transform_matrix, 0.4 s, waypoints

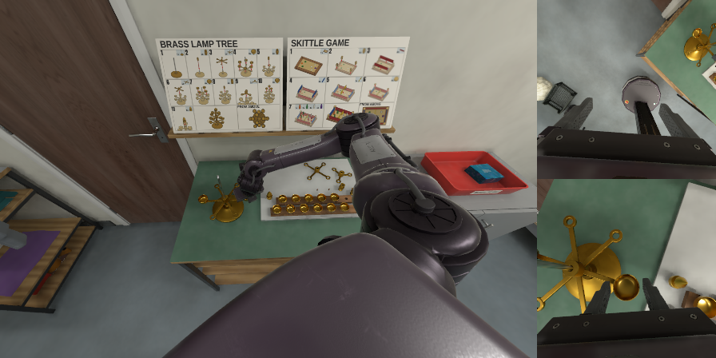R 525 -255 96, 40 -8 -91, -20 -98 0, 52. L 416 232 503, 0 0 -100, 0 -100 0, 110. Base. Head -39 50. Camera 116 -48 752, 50 -40 -77, -62 -78 0
right matrix: 0.897 -0.199 0.396 0.525 -0.181 -0.980 -0.082 -0.255 0.404 0.002 -0.915 0.096; gripper: 0.052
left matrix: 1.000 0.000 -0.002 0.416 0.000 -1.000 0.001 0.232 -0.002 -0.001 -1.000 0.503; gripper: 0.110
base: 0.000 0.000 0.000
head: -0.674 0.872

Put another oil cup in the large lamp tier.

right matrix: 0.896 -0.199 0.396 0.525 -0.181 -0.980 -0.082 -0.255 0.405 0.002 -0.915 0.108
left matrix: 1.000 0.000 -0.001 0.416 0.000 -1.000 0.002 0.232 -0.001 -0.002 -1.000 0.503
